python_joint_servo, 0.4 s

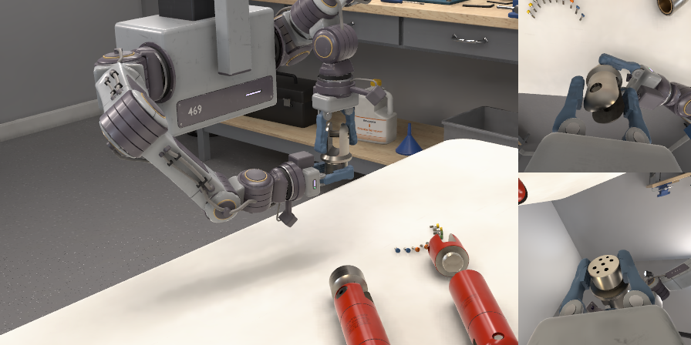R joints 94 37 37 114 -47 -7 -105, 361 3 164, 24 97 0, -97 24 1, 37. L joints 127 -1 72 87 73 -38 168, 361 -1 218, 0 0 -100, -17 -99 0, 56. Torso joints 397. Base. Camera 1315 -1137 700, -67 66 -34, 71 70 -4
right.servo_j([1.634, 0.645, 0.652, 1.995, -0.816, -0.122, -1.841])
right.gripper.move(0.037)
left.servo_j([2.223, -0.024, 1.249, 1.511, 1.273, -0.670, 2.933])
left.gripper.move(0.056)
torso.move(0.397)
base.move(0.000, 0.000, 0.000)

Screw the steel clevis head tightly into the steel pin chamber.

right.servo_j([1.637, 0.646, 0.652, 1.996, -0.816, -0.122, -1.839])
right.gripper.move(0.028)
left.servo_j([2.222, -0.026, 1.247, 1.507, 1.272, -0.671, 2.929])
left.gripper.move(0.012)
